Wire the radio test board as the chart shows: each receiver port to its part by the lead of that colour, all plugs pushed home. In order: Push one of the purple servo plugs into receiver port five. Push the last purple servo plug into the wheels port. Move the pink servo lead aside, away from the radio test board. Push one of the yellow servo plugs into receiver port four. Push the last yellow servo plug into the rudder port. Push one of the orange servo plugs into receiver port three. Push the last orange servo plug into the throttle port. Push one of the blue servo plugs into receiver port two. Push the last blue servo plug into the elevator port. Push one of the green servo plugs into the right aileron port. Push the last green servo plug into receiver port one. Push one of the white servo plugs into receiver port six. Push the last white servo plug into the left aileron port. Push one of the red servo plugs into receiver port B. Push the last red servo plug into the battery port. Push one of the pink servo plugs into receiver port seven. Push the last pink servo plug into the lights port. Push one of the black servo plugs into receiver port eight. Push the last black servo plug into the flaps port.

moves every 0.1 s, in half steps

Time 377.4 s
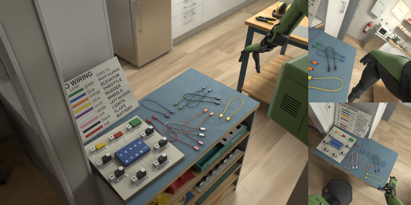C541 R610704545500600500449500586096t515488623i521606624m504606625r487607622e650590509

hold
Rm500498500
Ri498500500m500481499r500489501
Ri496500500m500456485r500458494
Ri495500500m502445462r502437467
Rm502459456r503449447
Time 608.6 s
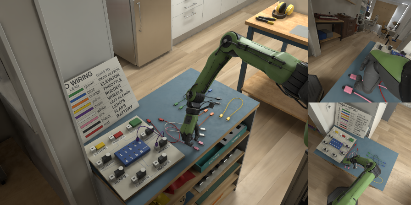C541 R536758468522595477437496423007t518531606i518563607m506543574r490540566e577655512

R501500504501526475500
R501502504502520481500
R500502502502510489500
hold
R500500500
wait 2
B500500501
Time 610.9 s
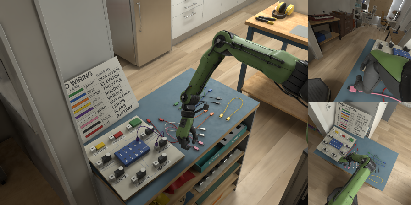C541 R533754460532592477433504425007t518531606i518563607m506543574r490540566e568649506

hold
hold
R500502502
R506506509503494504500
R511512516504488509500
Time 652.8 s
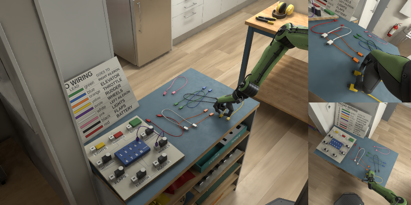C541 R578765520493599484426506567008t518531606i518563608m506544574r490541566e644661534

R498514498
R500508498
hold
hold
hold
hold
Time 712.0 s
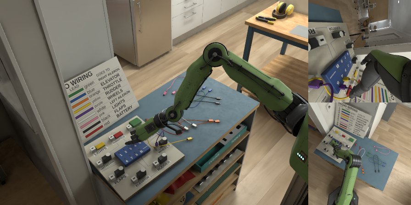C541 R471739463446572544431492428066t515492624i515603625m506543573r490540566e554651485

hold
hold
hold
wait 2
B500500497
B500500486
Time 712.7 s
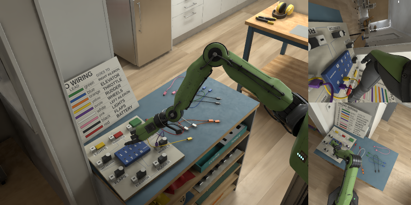C541 R471740464446572544431492428072t515488623i515605624m506543574r490540566e554651486

B500500468
R501500504 B500500454
R503498506 B500500452
R503498504 B500500463
B500500482
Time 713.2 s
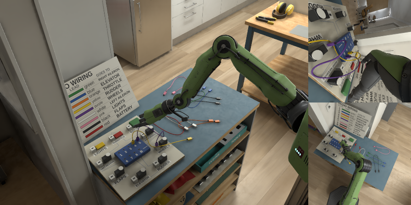C541 R480739489452572551422492438072t515488623i515605624m506543574r490540566e566651499

R497500493
hold
hold
hold
hold
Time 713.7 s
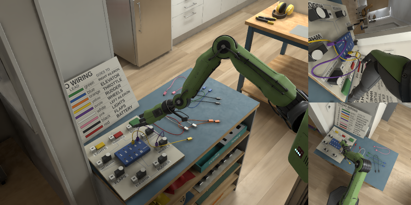C541 R480739488452572551422492438072t515488623i515605624m506543574r490540566e566651498

hold
hold
hold
hold
hold
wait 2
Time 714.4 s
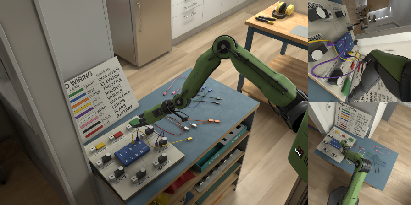C541 R480739488452572551422492438072t515488623i515605624m506543574r490540566e566651498

R518504499494490491500t500513502i500494502
R536508495487480484500t500517500i500489501
R542508496479476484500t500516497i500488501
R536508497475476485500t500512491i500489497
R530508496473474487500t500512484i500488489
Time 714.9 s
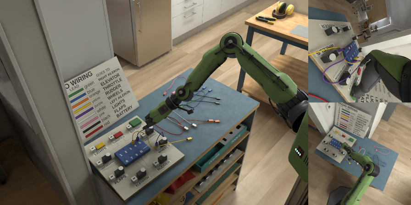C541 R488742486454583531433490427043t516509618i515589624m506543574r490540566e575656510

R527508493475474488500t501510486i501487482
R527508495477472488500t501511491i501489486
R530508496479470488500t501510497i501490493
R534510495483468487500t501512499i501490499
R535510493487468486500i501488500
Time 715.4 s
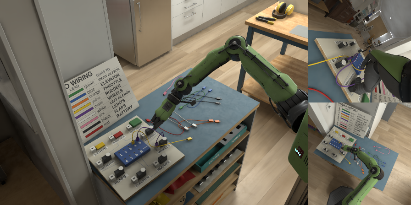C541 R495744484458590505450482415018t517524607i517572608m506543574r490540566e583664519

R537510493493466485500i500495500
R537508493497466486500t500503500i501495500
R538508495499466486500t499495500i500497499
R540508494503466483500t500499498i502491496m500500498r500500498
R539510492505466483500t500501500i500499500m500500501r500500501
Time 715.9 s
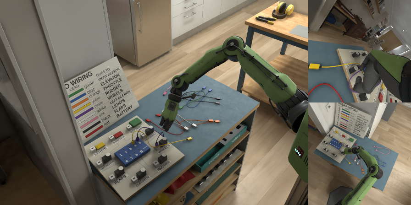C541 R506747482472596491479485403009t517527606i518560606m506543573r490540565e581664517

R539510490505466483500t501505498i501496498m500501500r500500499
R541512492505466483500t500501501i499503502m500501502r500500501
R542514494505466483500t500501501
R542514494505468483500r500500501
R543516492504468481500
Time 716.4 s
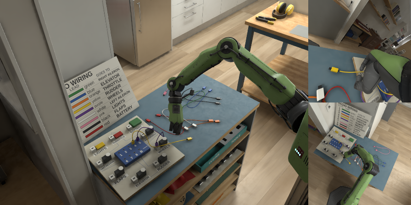C541 R517751480489599489506490401008t517531607i518563608m506544575r490540566e574661511

R547522493502468481500
R550528494500470482500
R544530497499478486500
R536528497498486490500
R522518498499492494500
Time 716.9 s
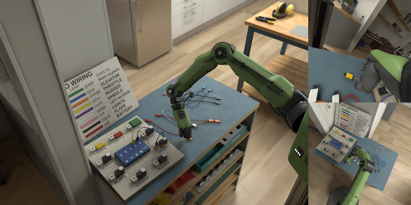C541 R528758478504599488525487404008t517531607i518563608m506544575r490540566e567663506

hold
hold
hold
hold
R505512503
R511522506500498502500
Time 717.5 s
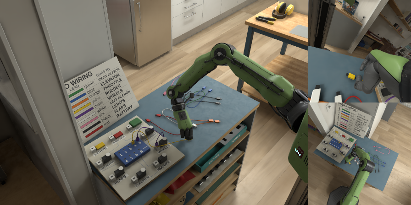C541 R529759479505599488525488404008t517531607i518563608m506544575r490540566e567663506

R513528506502498502500
R511528504502498502500
R506524501505500503500
R502520500505500503500
R500516500505500503500
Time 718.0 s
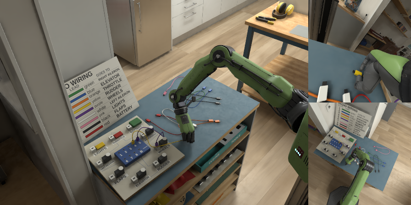C541 R531766480503600491527491404008t517531607i518563608m506544575r490540566e566666506

R500512500505500503500
R500508500
hold
Rt500499500
hold
Rt500504501i501496500
Ri501495500
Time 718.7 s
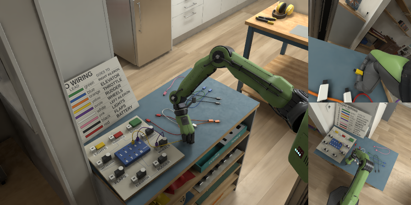C541 R531767480501600493527493404007t518532605i518562608m506544575r490540566e566666506

Ri501495500
Rt500501501i500499500
Rt500500499i500498498m500500499r500500499
Rt500502498i500496497m500500497r500500497
hold
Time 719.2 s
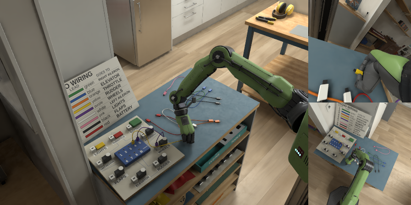C541 R531767480501600493527493404003t518534605i518559607m506544573r490540565e566666506

Rt500503499m500500497r500500497
R502498500m500500497r500500497
R502494500498500498500i501496499m500500497
R500486500496500499500m500500497r500500497
R500478500495500497500
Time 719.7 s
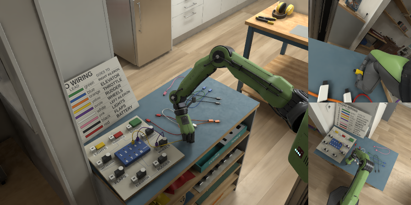C541 R531766480502600491527491404002t517534606i519558608m506544569r490540560e566666506

R500472500493498495500t500504499m500500497r500501497
R500466500493498493500
R500464500493498493500i500496498m500500497
R500476500495500495500r500501499
hold
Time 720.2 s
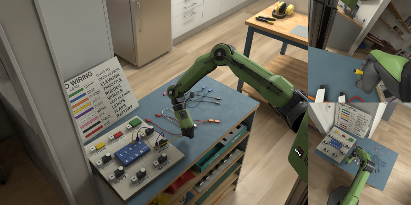C541 R531759480507599486527484405002t517534606i518558608m506544565r490541557e567664507

hold
hold
R500472488493504497500
R499446476485508497500
R497442452482518503500
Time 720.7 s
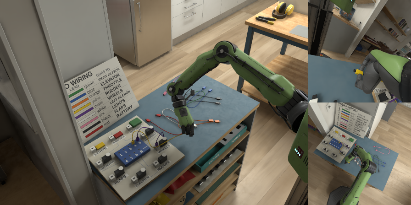C541 R531753477508598481524479405002t517534606i518558608m506544564r490542557e570663509

R497460431485528509500
R495480420488532512500
R495498422492534514500
R495514434497532515500
R496526448501530516500
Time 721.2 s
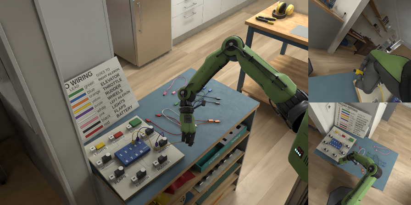C541 R529750457490596473499473404002t517534606i518558608m506544564r490542557e580663516

R497536462507528517500
R499540476511524516500
R500528488508514511500
hold
R500502500
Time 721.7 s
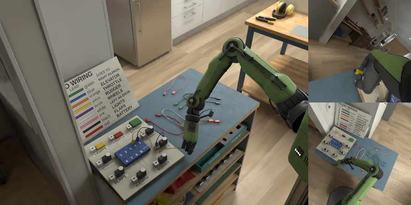C541 R528756453478596481488478403002t517534606i518558608m506544564r490542557e582666518

hold
hold
R500508498e500508500
R500518498e500518500
R500524500e500522500
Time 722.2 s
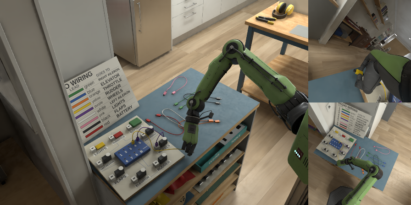C541 R528758453478596481488478403002t517534606i518558608m506544564r490542557e582668518

R498514500
hold
hold
R502500500
hold
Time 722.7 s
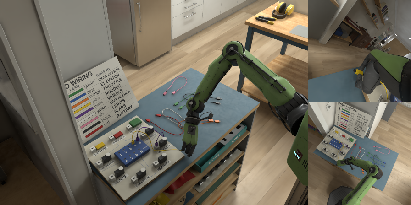C541 R528760453478596481489478403002t517534606i518558608m506544564r490542557e582670518

hold
R500508500508502500500
R500516500516502501500
R502520500518504500500
R502520500515504503500
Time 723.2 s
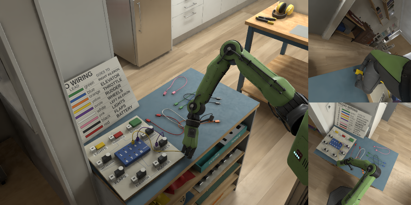C541 R528762454478597489487486402002t517534606i518558608m506544564r490542557e579667516

R502516500511506504500t502504498i501496499m500501499r500501500
R500514500509506506500
R500508500507504505500
hold
hold
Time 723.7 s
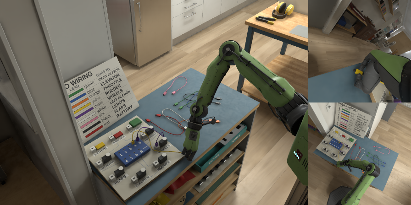C541 R528765454474597497484493402002t519534606i519558608m506545563r490543557e577667514

Rt500503498i500497498
Rt500501499i500499499
Rt500499500i500501500
Rt500498500i500502500
Rt500496501i500503500
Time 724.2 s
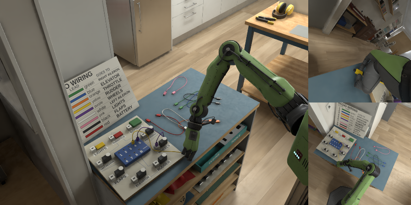C541 R528765454474597497484493402005t519533606i518560608m506545563r490543557e577667514

Rt500495501i500504500
Ri499505500m500499504r500499503
Rt499499500m500499507r500499505
Rt499500500m500498507r500499505
R500494500497498496500m500500506r500499505
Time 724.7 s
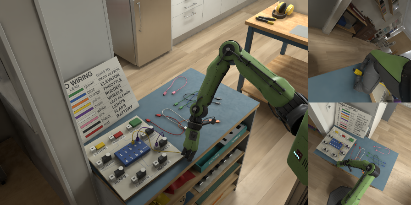C541 R528765454474597497484493402011t518529606i517565608m506544570r490542561e577667514

R500486500493494493500i500500499m500500504r500499504
R500478500488490490500r500499503
R500472500488488488500r500499502
R498464500487488486500m500500501
R498458498487488486500
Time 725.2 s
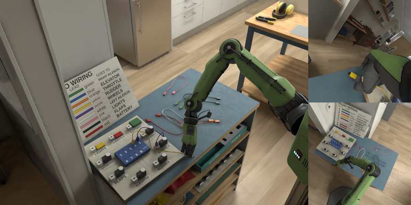C541 R528759454483598486491485402011t518529607i517565608m506543574r490540566e577665514

R500468498492492489500
hold
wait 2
Ri500500501
Rt500495507i498506509
Rt501483516i497521517
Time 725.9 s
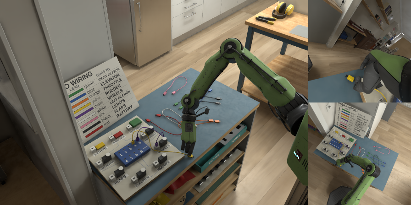C541 R528755454488598482494481402015t518526611i516569614m506543574r490540566e577664514

Rt500469517i498533515
Rt498467509i500529506
Rt498477502i501515500
Rt498489499i501508498
Rt499495499i500504499
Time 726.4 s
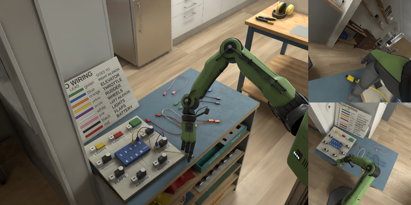C541 R528756454488598482494481402069t516490624i515604624m506543574r490540566e577664514

hold
R500494500498498500500t500508501i500493502
R500482502497496496500t500511501i500489501
R498470502495494493500t500514501i500488501
R498458500494492491500t500512500i500489500
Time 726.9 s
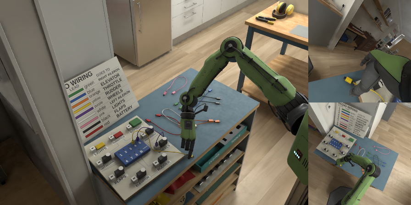C541 R528751454492597479496479402052t516501625i515593625m506543574r490540566e578662513

R498458500494494491500t499512500i500488500
R500472500497496494500t499513500i500488500
Rt500512500i500489500
Rt500510500i500488500
Rt500509500i500488500
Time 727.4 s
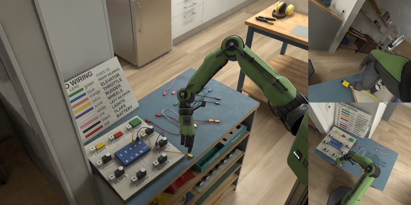C541 R528747454496597477498477403025t515519625i515574626m506543574r490540566e578660513

Rt500509500i500488500
Rt500510500i500495500
Rt500503500i500495500
Rt500504500 B500500507
R500500500t500503499i500495499 B500500523
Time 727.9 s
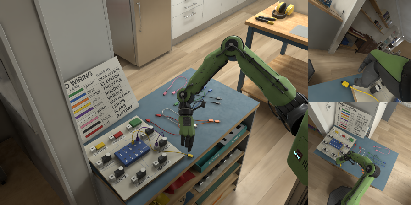C541 R528747452496597477499477403011t515528625i515564626m506543574r490540566e578661512

Rt500501500i500499500 B500500541
R499500496t500501500 B500500549
B500500543
Rt500501500 B500500527
hold
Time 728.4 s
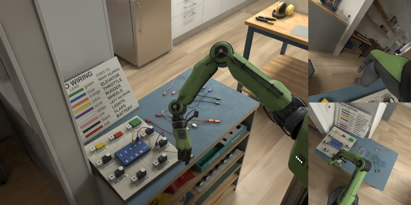C541 R523747435499597477512477403009t515530625i516564626m506543574r490540566e564660501

R501500504
hold
R500500500
hold
hold
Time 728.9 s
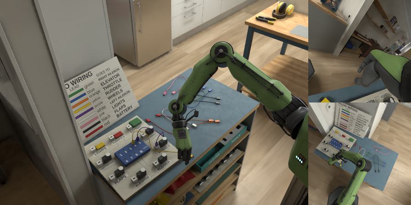C541 R523747436499597477512477403009t515530625i516564626m506543574r490540566e564661501

R494500520500502492500
R487500539502504481500
R484500544505510475500
R487500537509514472500
R490500531511518471500
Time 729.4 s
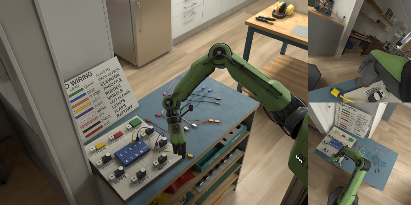C541 R521747444513597479502479402009t515530625i516564626m506543574r490540566e563661500

R491502526513518473500
R489502527513518473500
R491504526513520473500
R493506528511520473500
R495510527511520473500
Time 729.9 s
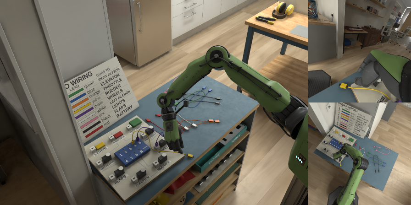C541 R520748452536592485479492402009t515530625i516564626m506543574r490540566e560662497

R499516525513518473500
R504522522513516475500
R511528514510512480500
R516530509506508487500
R513522504
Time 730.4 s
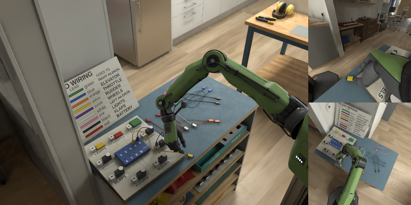C541 R523754457550586487468505405009t515530625i516564626m506543574r490540566e557665495

hold
hold
hold
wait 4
R509506494501500496500
R519516492503500493500
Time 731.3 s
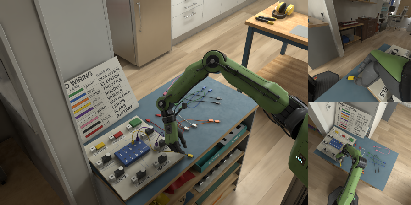C541 R524754456551585488468505405009t515530625i516564626m506543574r490540566e556665495

R521524492505500493500
R517524493505500495500
R511522496504500499500
R507520497502500502500
R506516499
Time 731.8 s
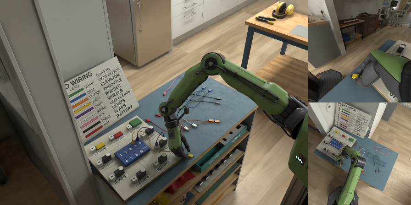C541 R528760455553584491468509406009t515530625i516564626m506543574r490540566e555667494

R504512499502500502500
R500508500
hold
hold
Ri499500500
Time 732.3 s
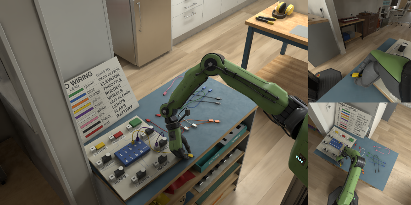C541 R528762455552585492468510406009t515530625i516564626m506543574r490540566e555667494

hold
hold
hold
hold
hold
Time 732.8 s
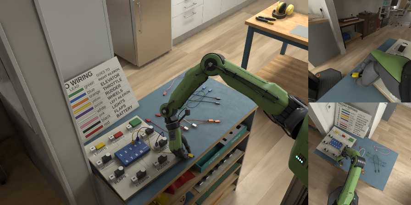C541 R528762455552585491468510406009t515530625i515564626m506543574r490540566e555667494

hold
hold
hold
Rt500504500i500496500
Rt500505500i501494500
